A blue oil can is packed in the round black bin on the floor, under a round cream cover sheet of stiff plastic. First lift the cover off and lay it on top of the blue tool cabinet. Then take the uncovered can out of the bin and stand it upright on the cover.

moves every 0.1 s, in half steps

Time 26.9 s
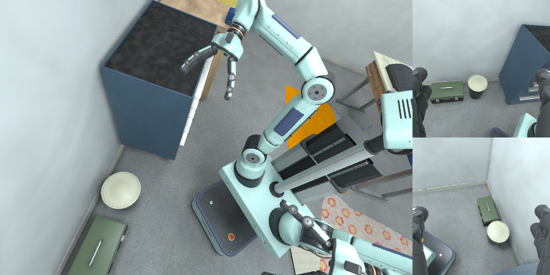C557 R532625381462561431413500549152t500408677i515590678m485590678e626601375 L581627257422548539534481592152t500592677i515409678m485409678e721620225

hold
R491518505498496497500t500504500i500497500m500497500
R476546514491488492500t500507500i500493500m500493500
R457570514484484487500t500510500i500490500m500490500
R443584505481484482500t500510500i500490500m500490500
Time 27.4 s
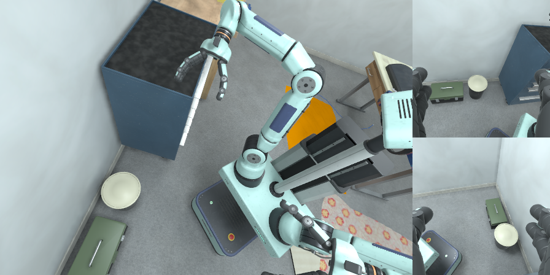C557 R526636383472558423409510540142t500417677i515581679m485581679e618602382 L581627257422548539534481592152t500592677i515409678m485409678e721620225

R436586487481488476500t500509500i500490500m500490500
R432582472483494475500t500507500i500489500m500489500
R432576459487500474500t500506499i500490499m500490499
R433572451489506473500t500506499i500490499m500490499
R437572446489512473500t500506500i500490500m500490500
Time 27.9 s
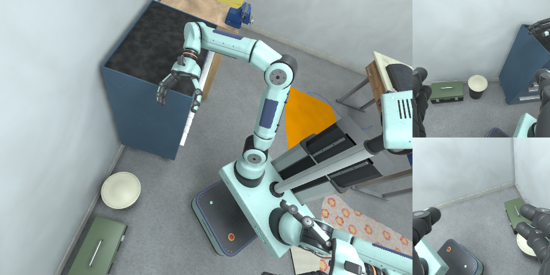C557 R508657374487551415414537535115t500428676i515565678m485565678e595606390 L581628257422548539534481592152t500592677i515409678m485409678e721620225

R440572443490516475500t500507500i500489500m500489500
R444572442493520475500t500508500i500488500m500488500
R448572441495522474500t500509500i500488500m500488500
R451576442496526475500t500509500i500488500m500488500
R454580445496528475500t500509500i500488500m500488500
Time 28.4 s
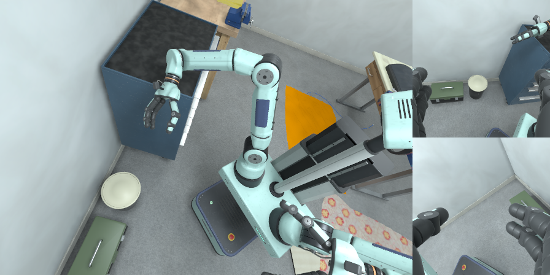C557 R494677358484548414433559545086t500440677i515548678m485548678e584609392 L581628257422548539534481592152t500592677i515409678m485409678e721620225

R459584445497530477500t500509500i500488500m500488500
R463588450499532476500t500509500i500488500m500488500
R467588455497532477500t500509500i500488500m500488500
R471592460498532478500t500510500i500495500m500495500
R476596463499534480500t500511500i500495500m500495500
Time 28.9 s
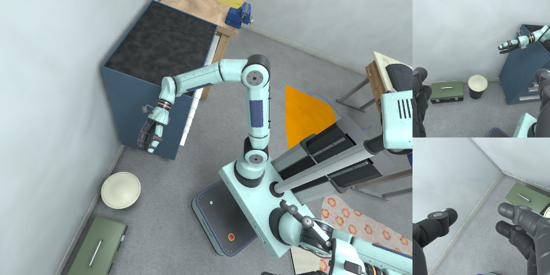C557 R484702345472550418462573557057t500454677i515534678m485534678e575613392 L581628257422548539534481592152t500592677i515409678m485409678e721620225

R480598468499536480500t500511500i500497500m500497500
R485600471499536480500t500512500
R486602476498534481500t500504499i500496499m500496499
R488604479499534483500t500512497i500489498m500489498e454528503
R492606483499534483500t500502500i500500501m500500501e451534506
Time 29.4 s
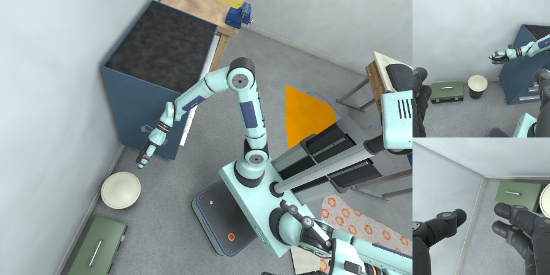C557 R480729338458554427494578562034t500469675i515526677m485526677e563619392 L581627257422548539534481592152t500592677i515409678m485409678e721620225

R496606488500534484500t500505500i500498500m500498500
R497606492499534486500t500498502i500505501m500505501
R500606497500534487500e437546488
R503606500500532487500e434552481
R504608502500532487500t500499500i500502500m500502500
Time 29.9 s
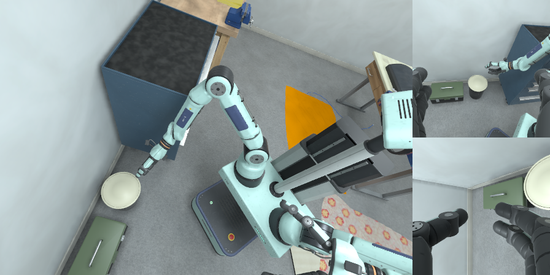C557 R479758336447560440522578558039t500468677i515530678m485530678e546632390 L581628257422548539534481592152t500592677i515409678m485409678e721620225

R507610505498532488500
R508608507498532491500
R507608509498532491500
R510608510499532493500
R513608513498530494500e443598479
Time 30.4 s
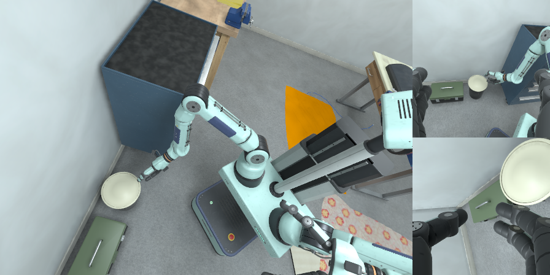C557 R482788338437563455544577547040t500468677i515531678m485531678e528653384 L581628257422548539534481592152t500592677i515409678m485409678e721620225

R512606516498530494500e449604484
R514606517496530495500e455610485
R515606516496530498500e461614483
R516606518496530498500e471622490
R518606519496530501500
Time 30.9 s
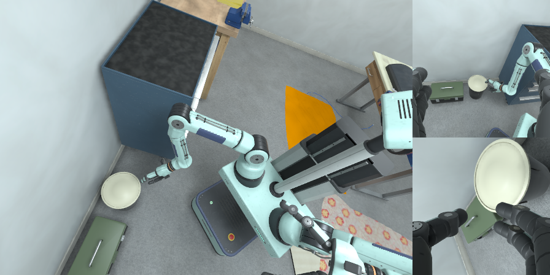C557 R485817343429564470557577530040t500468677i515531678m485531678e517684380 L581627257422548539534481592152t500592677i515409678m485409678e721620225

R518606519492530503500
R516596518492528506500
R513576513492524509500
R508550507495518509500
R502522503
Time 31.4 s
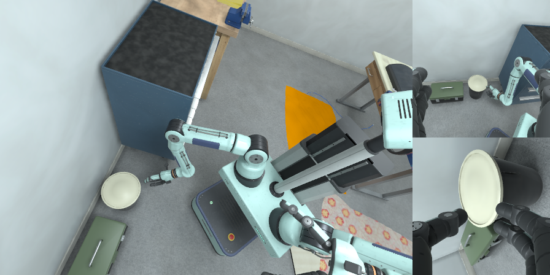C557 R488837347420558482556582513040t500468677i515531678m485531678e516714379 L581628257422548539534481592152t500592677i515409678m485409678e721620225

R500504500498502501500
R500498500
hold
R500504500 L500504500
R500516500e501518504 L500518500e500518500
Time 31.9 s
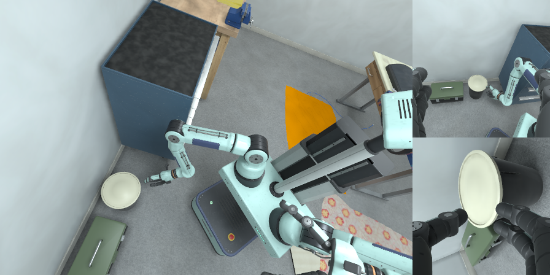C557 R488838347420557482556582512040t500468677i515531678m485531678e516715379 L581628257422548539534481592152t500592677i515409678m485409678e721620225

R500532500e501534504 L500532500e500536500
R500538500e498540501 L500538500e498544501
R500532500e500532500 L500532500e500534500
R500518500 L500518500e500518500
hold
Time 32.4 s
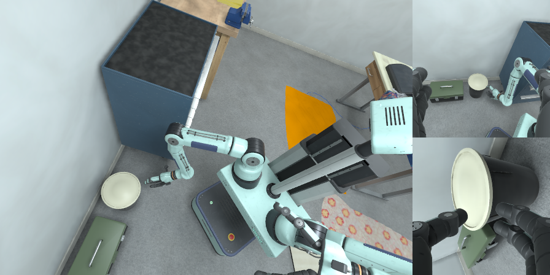C557 R488845347420557482556582512040t500468677i515531678m485531678e516723379 L581636257422548539534481592152t500592677i515409678m485409678e721628225

hold
hold
hold
R483538495
R464574490
R454578488
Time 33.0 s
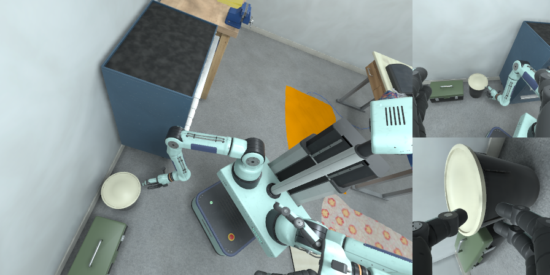C557 R483855346420557482556582512040t500468677i515531678m485531678e517730378 L581636257422548539534481592152t500592677i515409678m485409678e721628225

R453558489
R460538491
R469522494
R482508496
hold
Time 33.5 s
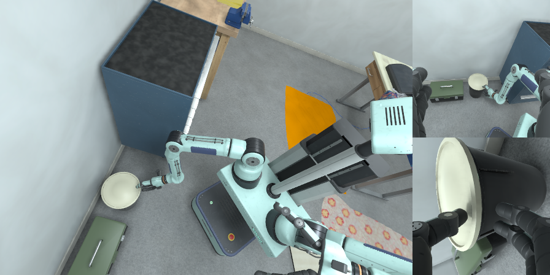C557 R475863344420557482556582512040t500468677i515531678m485531678e519737376 L581636257422548539534481592152t500592677i515409678m485409678e721628225

hold
hold
R500502500
R500506500
R502508499
R500508500
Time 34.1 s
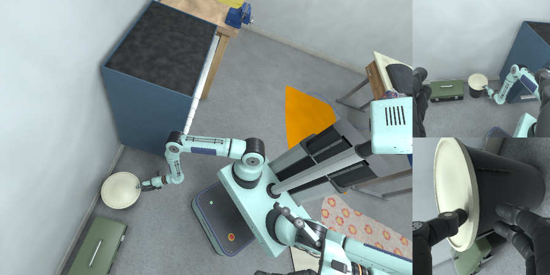C557 R475864344420557482556582512041t500468677i515531678m485531678e519738376 L581636257422548539534481592152t500592677i515409678m485409678e721628225

R500508500
R500508500500502500500
R500500500500500500500
hold
Rt500503499
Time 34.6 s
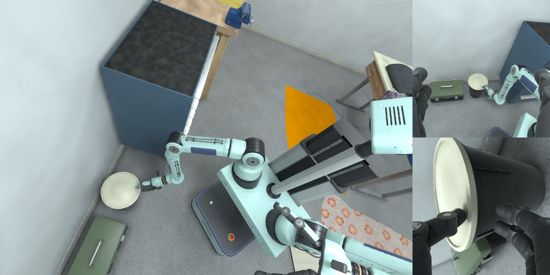C557 R475864344420557482556582512042t500467677i515531678m485531678e519739375 L581636257422548539534481592152t500592677i515409678m485409678e721628225

Rt500503499
Rt500503499
R500500500
R500500500501502502500t500503500
R506506501498502514500
R512512503494500525500
R519514505494500531500
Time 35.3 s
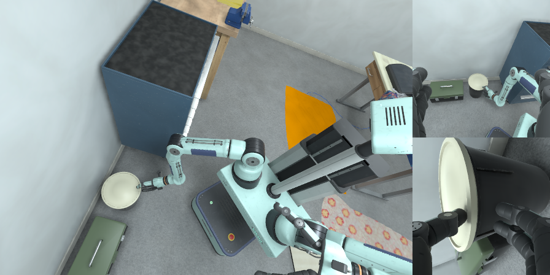C557 R476865344415549482548587510041t500467677i515531678m485531678e521745375 L581636257422548539534481592152t500592677i515409678m485409678e721628225

R521512504493500533500
R520510502493500533500t500504499
R515508503493500533500
R506496501493500533500
R499484498494500531500t500504499
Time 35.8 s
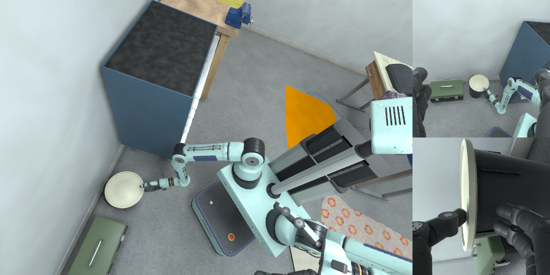C557 R479865345404521480520598505039t500469677i515531678m485531678e531764371 L581636257422548539534481592152t500592677i515409678m485409678e721628225

R496484498495500519500t500501499
Rt500498500
R500498500
hold
Rt500501500i500499500m500499500
Rt500504500i500495500m500495500
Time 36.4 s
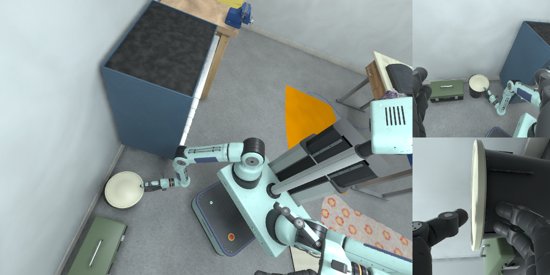C557 R479863345403512479512599503039t500469676i515530678m485530678e533767370 L581636257422548539534481592152t500592677i515409678m485409678e721628225

hold
Rt500504500i500495500m500495500
Rt500504500i500495500m500495500
Ri500495500m500495500
Rt500504500i500495500m500495500
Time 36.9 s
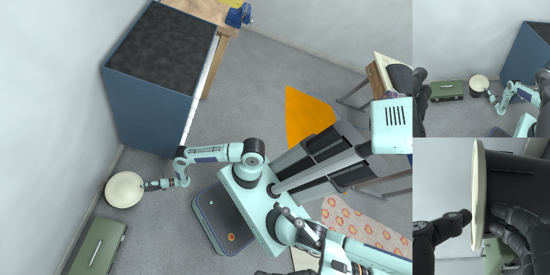C557 R479863345403512479512599503025t500475676i515523678m485523678e533767370 L581636257422548539534481592152t500592677i515409678m485409678e721628225

Rt500504500i500495500m500495500
Ri500495500m500495500
Rt500504501i500495500m500495500
Ri500495500m500495500
Rt500504500i500495500m500495500
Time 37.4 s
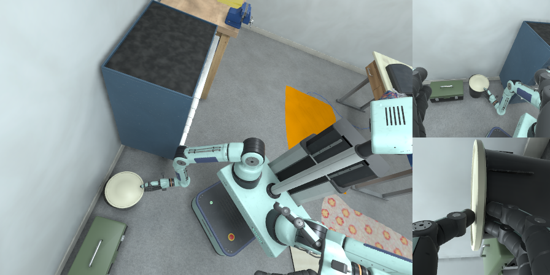C557 R479863345403512479512599503013t500480677i515516678m485516678e533767370 L581636257422548539534481592152t500592677i515409678m485409678e721628225

Rt500501500i500495500m500495500
Ri500495500m500495500
Rt500506498i500497499m500497499
Rt500517493i500490495m500490495
Rt500527487i500482491m500483491
Rt500528486i500479490m500480490
Rm500479490
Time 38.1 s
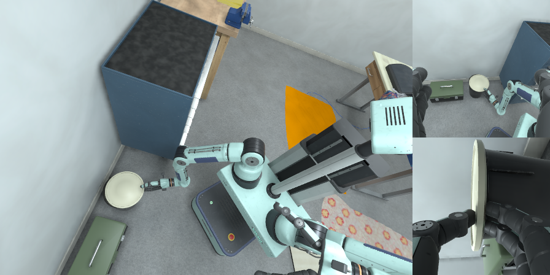C557 R479863345403512479512599503007t500483676i515512678m485512677e533767370 L581636257422548539534481592152t500592677i515409678m485409678e721628225

hold
hold
R500480500
R500458500
R497434502501498494500
R495418504501496489500e445402505
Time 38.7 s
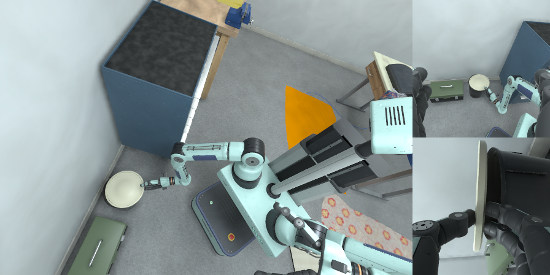C557 R479853345404516479516599503007t500483676i515512677m485512677e528759371 L581636257422548539534481592152t500592677i515409678m485409678e721628225

R489408509503494488500e443382499
R484406512503492485500e450374501
R480402516503492485500
R477398516504494486500
R476394514503494488500
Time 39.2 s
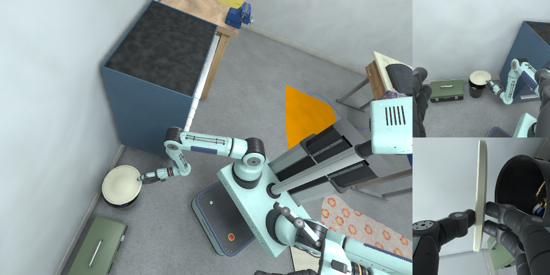C557 R474827348408531474529595508007t500483676i515512677m485512677e515725373 L581636257422548539534481592152t500592677i515409678m485409678e721628225

R477390513503494490500
R476388511501494492500
R477390510502494493500
R479390509502494493500
R481388508502496493500
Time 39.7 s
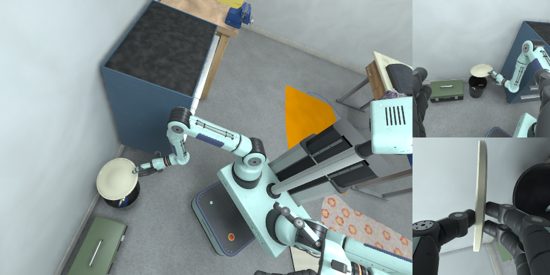C557 R469798351413539470537592512007t500483676i515512677m485512677e517687377 L581636257422548539534481592152t500592677i515409678m485409678e721628225

R482388509501496494500
R486388508502496496500
R488388507500496497500
R489388509500498497500
R492390512500498497500
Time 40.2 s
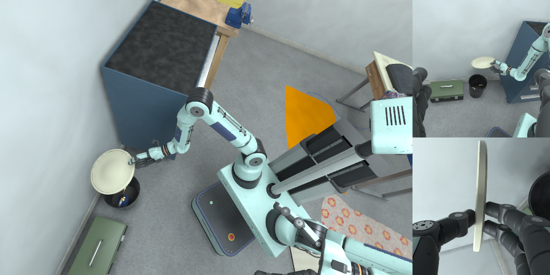C557 R466768353416543468541590514007t500483676i515512677m485512677e532653379 L581636257422548539534481592152t500592677i515409678m485409678e721628225

R494388512502498499500
R498384514502498499500
R501382517502498499500
R505384522
R510386525500498500500
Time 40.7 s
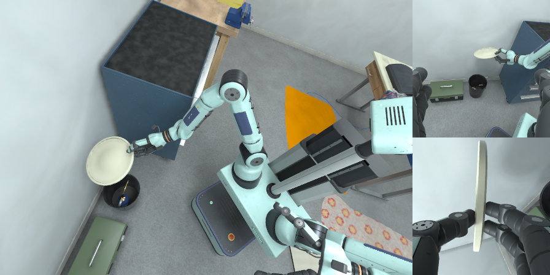C557 R466737358417545468542589516007t500483676i515512677m485512677e558628384 L581636257422548539534481592152t500592677i515409678m485409678e721628225

R514388530
R517390535500500500500
R521392539
R526396546
R528400552
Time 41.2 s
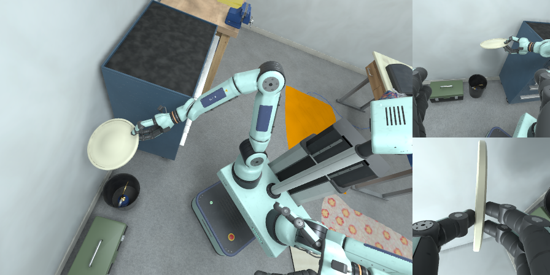C557 R472709369417545468542589516007t500483676i515512677m485512677e590615391 L581636257422548539534481592152t500592677i515409678m485409678e721628225

R531408555500502503500
R532418556
R533424558500502503500
R535428564500504503500
R539430569
